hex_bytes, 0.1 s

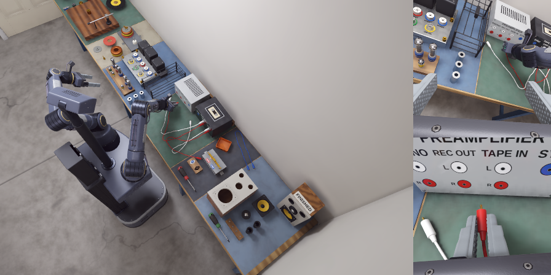R -157 1729 1136, 53 68 51, 69 0 -72, 11. L -628 1391 1066, 71 61 35, 62 -31 -73, 110. Base. Camera 1779, 4 89 45, 100 -4 0

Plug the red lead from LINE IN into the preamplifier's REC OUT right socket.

80977D826788813875FF0800800800800800800000800800800
